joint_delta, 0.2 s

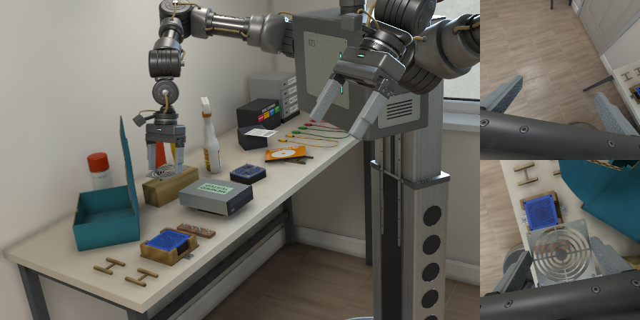R joints 109 36 -122 113 -52 -3 -49, 531 -219 987, 21 18 -96, 55 -83 -3, 91. L joints 32 120 1 142 -63 10 -32, 373 459 1256, 64 3 -76, 2 -100 -2, 110. Torso joints 784. Base. Camera 790 1183 1520, -30 -88 -35, -93 36 -10

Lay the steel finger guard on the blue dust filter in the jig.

R434427507423527475501491 L500500501500500501500500 B500500500
